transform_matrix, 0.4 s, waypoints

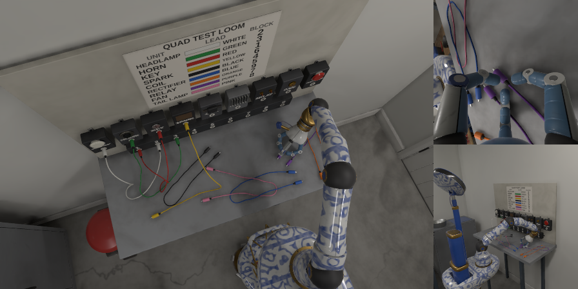R 524 -67 9, -32 54 -78, 39 -67 -63, 23, tips 0 -19 133, 18 8 132, -18 9 132. Base. Camera 256 315 1225, 30 -10 -95, -31 -95 0
matrix: 0.862 0.391 -0.323 0.524 0.508 -0.669 0.542 -0.067 -0.004 -0.632 -0.775 0.009; gripper: 0.023; thumb: 0.000 -0.019 0.133; index: 0.018 0.008 0.132; middle: -0.018 0.009 0.132
base: 0.000 0.000 0.000

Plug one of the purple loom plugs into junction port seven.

matrix: 0.861 0.388 -0.328 0.521 0.508 -0.665 0.547 -0.064 -0.006 -0.638 -0.770 0.005; gripper: 0.009; thumb: 0.000 -0.012 0.133; index: 0.011 0.006 0.132; middle: -0.010 0.006 0.133
